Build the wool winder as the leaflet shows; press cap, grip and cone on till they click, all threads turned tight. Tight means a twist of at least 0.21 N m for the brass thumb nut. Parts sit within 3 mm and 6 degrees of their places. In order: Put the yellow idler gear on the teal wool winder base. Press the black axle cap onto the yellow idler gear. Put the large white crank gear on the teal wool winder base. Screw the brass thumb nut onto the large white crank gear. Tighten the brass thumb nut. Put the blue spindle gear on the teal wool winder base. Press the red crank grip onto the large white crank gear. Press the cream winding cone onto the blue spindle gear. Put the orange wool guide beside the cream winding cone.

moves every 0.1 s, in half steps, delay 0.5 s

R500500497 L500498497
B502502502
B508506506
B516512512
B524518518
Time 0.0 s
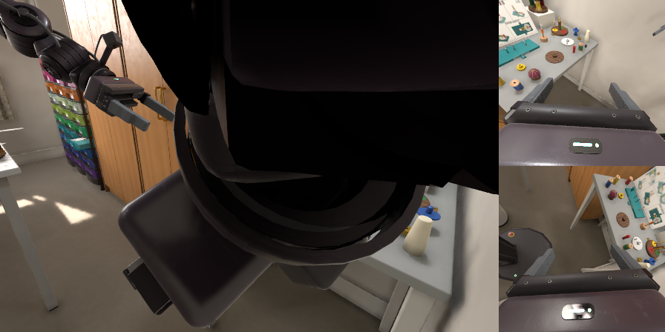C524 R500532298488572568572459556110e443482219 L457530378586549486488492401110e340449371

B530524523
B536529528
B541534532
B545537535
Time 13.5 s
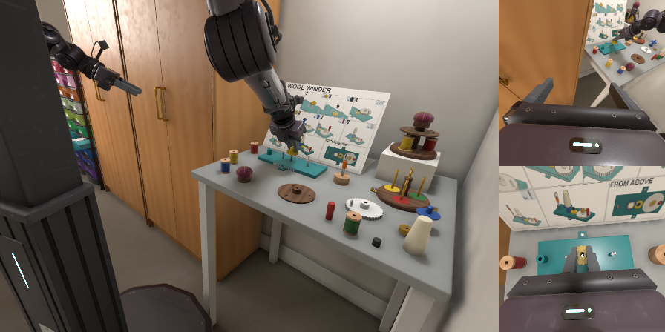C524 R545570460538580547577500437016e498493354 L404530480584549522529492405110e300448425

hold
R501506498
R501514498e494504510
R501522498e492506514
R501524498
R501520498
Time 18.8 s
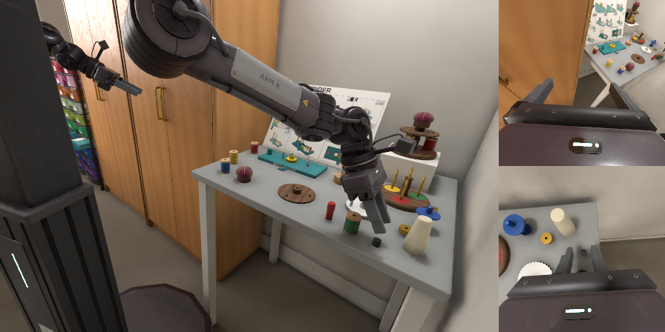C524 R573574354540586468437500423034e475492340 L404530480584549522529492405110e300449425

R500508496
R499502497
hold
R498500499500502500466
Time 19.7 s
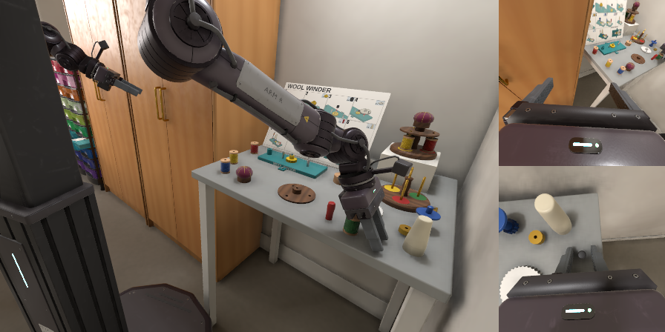C524 R574584352540586467437500423034e478493344 L404530480584549522529492405110e300449425

hold
hold
hold
R500488500
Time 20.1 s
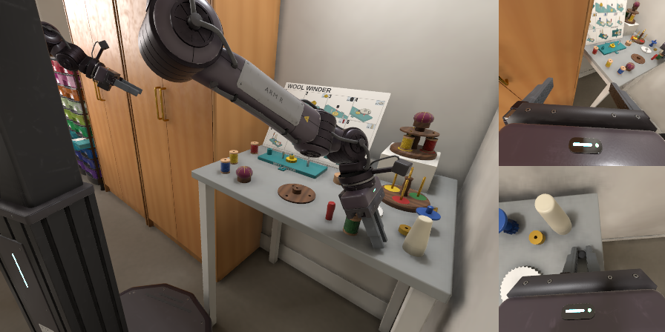C524 R574583352540586467436500423015e478493344 L404530480584549522529492405110e300449425

R500470500500498500500
R497450503500494500500
R495436513502490501500
R488434534502486501500
R479438556501482503500e480490481
R472456577501480503500e490494487
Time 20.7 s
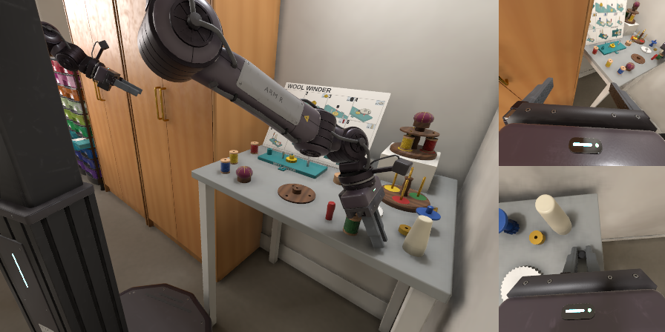C524 R574582353540586467436500423015e477493344 L404530480584549522529492405110e300449425

R470474589501478503500
R469486595501478503500
R469492595502480501500
R473494597500480500500
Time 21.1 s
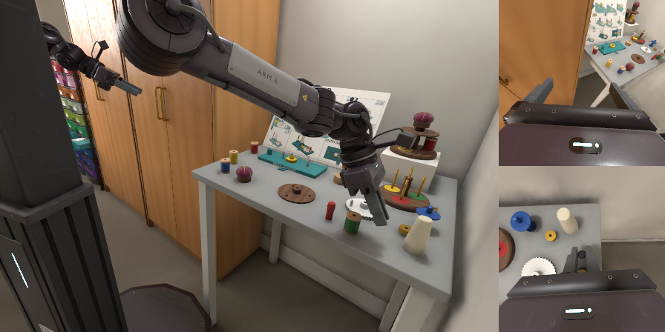C524 R572570357542586471442500418015e473491338 L404530480584549522529492405110e300449425

R475494598500480500500e550502510
R477496599501480498500e554504520
R478498599500480496500e560506527
R481500598500482496500e560506538
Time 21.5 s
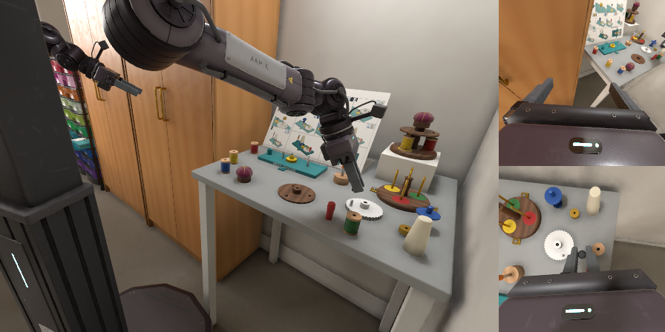C524 R565562379545587479458500409015e476489335 L404530480584549522529492405110e300449425

R480502600500482496500e556508549
R480502600500482496500
R478504599501482498500
R477508599502484501500
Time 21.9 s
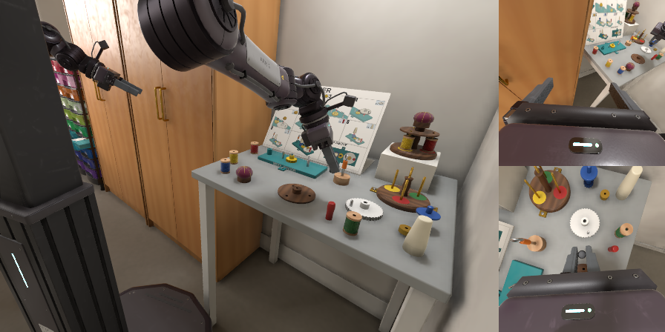C524 R559561401549586486473500404015e489489338 L404530480584549522529492405110e300449425

R473512597501484503500
R474514595501484503500
R474516593501484503500e491514574
R478520580501484503500
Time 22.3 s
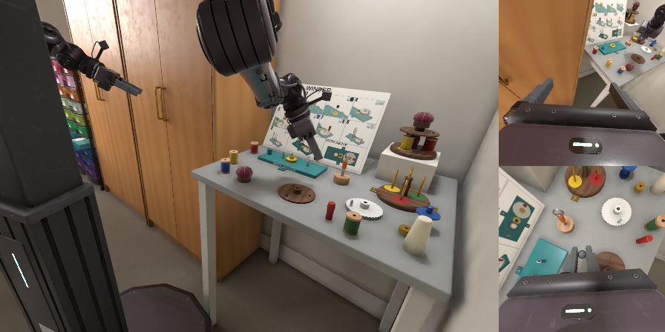C524 R555562421553584492485500401015e498491347 L404530480584549522529492405110e300449425

R482522560501484503500
R490518535502488501500
R495514513502492501500
R499508502
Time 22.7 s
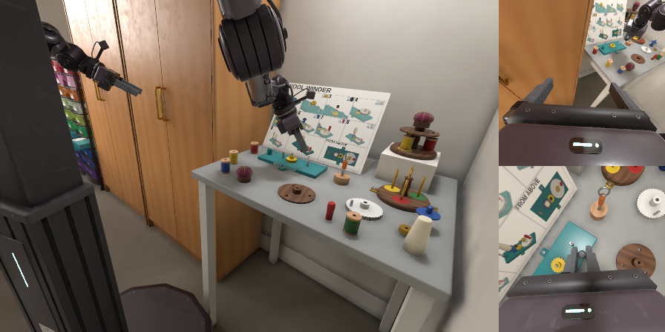C524 R550565443553585498497500400015e502493362 L404530480584549522529492405110e300448425

hold
R501498498
hold
hold
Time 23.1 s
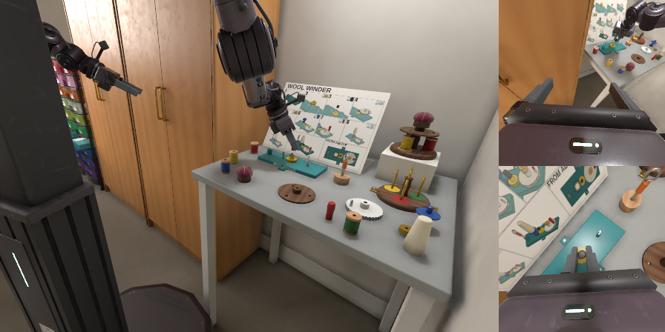C524 R546570458552586505509500400015e499495373 L404530480584549522529492405110e299448425

hold
R502498496
hold
hold
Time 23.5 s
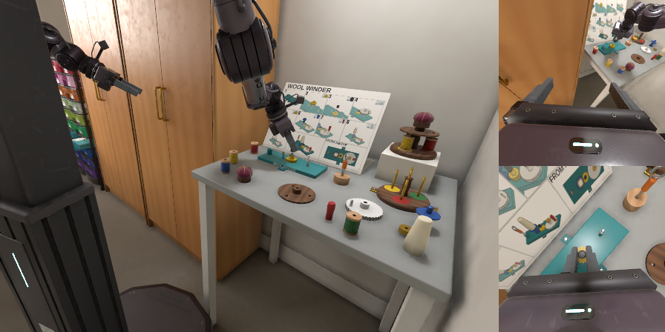C524 R546570458551586505510500400015e499495373 L404530480584549522529492405110e299448425

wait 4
R501502498
R499504497
R499510497
R499514497
R500514500
R501514498
